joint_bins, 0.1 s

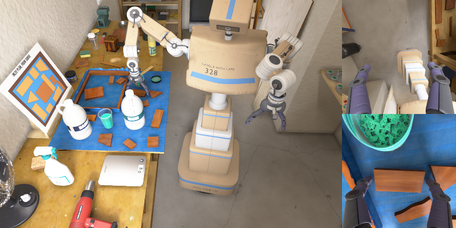R joints 41 126 -77 134 -50 0 14, 90 -531 28, 0 0 -100, 3 100 0, 124, tips 0 -71 146, 0 70 147. L joints 136 -5 -147 52 -78 70 -140, 469 199 285, 0 0 -100, 0 -100 0, 126, tips 0 75 146, 0 -74 147. Torso joints 532. Base. Camera 1206 -31 1056, -67 -17 -72, -22 98 -3

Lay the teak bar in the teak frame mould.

128 128 128 128 128 128 128 230 128 128 128 128 128 128 128 128 128 128 128 128 128 255 128 128 128 128 128 128 128 128 128 128
